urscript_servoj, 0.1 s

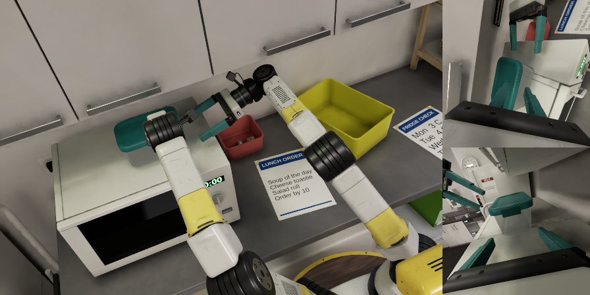R joints -48 44 -58 63 99 91 89, 649 252 335, 0 95 -31, 100 0 0, 110. L joints -59 -22 -53 81 -26 63 87, 552 369 426, 74 0 -67, -67 0 -74, 40. Camera -303 395 1155, 70 -15 -70, -34 -93 -15
servoj([-0.8336, 0.7694, -1.0039, 1.1082, 1.7254, 1.5860, 1.5455]) # right
rq_move(0) # right
servoj([-1.0335, -0.3793, -0.9290, 1.4107, -0.4577, 1.1023, 1.5218]) # left
rq_move(162) # left

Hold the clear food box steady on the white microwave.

servoj([-0.8347, 0.7713, -1.0025, 1.1077, 1.7260, 1.5835, 1.5452]) # right
